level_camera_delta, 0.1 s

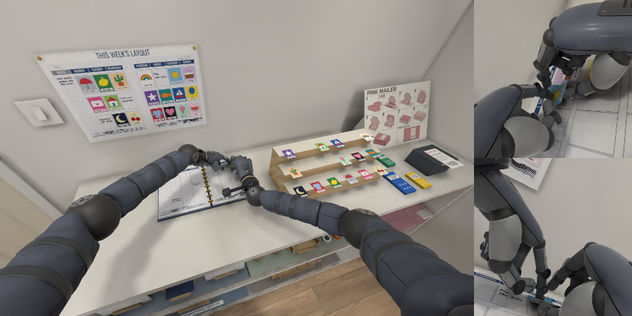R -24 572 589, -37 63 68, -4 -74 67, 8, tips 16 32 123, 15 65 126, 6 44 69, -10 41 63, -21 39 56. L -84 595 569, 7 99 8, -54 10 -83, 0, tips 33 -78 95, 29 -112 120, 6 -41 64, -10 -37 59, -22 -38 54. Base. Head -9 42. Camera 606, 0 67 74, 100 0 0

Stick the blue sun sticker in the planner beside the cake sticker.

R499500498499500500509t499491502i500499500m500500502r500500502l500500501 L490518495494499506500t500500500i495534506m500500500r500500500l500500501 B500500500
